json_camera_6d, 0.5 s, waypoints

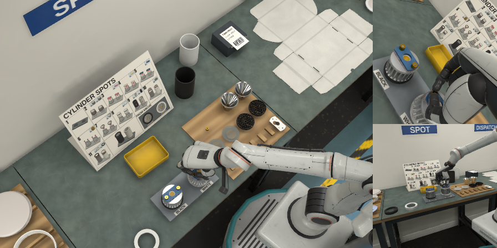R 30 189 1562, -5 45 89, -93 -33 12, 0, tips 24 52 154, 26 80 156, 9 64 89, -14 61 80, -31 60 72. Base. Camera 1566, 4 -45 -89
{"arm": {"position": [0.030, 0.189, 1.562], "rotation": [-0.351, 0.829, -0.436, -0.935, -0.335, 0.117], "gripper": 0.000, "thumb": [0.024, 0.052, 0.154], "index": [0.026, 0.080, 0.156], "middle": [0.009, 0.064, 0.089], "ring": [-0.014, 0.061, 0.080], "little": [-0.031, 0.060, 0.072]}, "base": [0.000, 0.000, 0.000]}

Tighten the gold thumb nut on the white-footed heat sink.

{"arm": {"position": [0.032, 0.190, 1.563], "rotation": [-0.749, 0.578, -0.325, -0.661, -0.684, 0.308], "gripper": 0.001, "thumb": [0.025, 0.059, 0.151], "index": [0.027, 0.072, 0.153], "middle": [0.009, 0.064, 0.089], "ring": [-0.014, 0.061, 0.079], "little": [-0.031, 0.060, 0.072]}, "base": [0.000, 0.000, 0.000]}
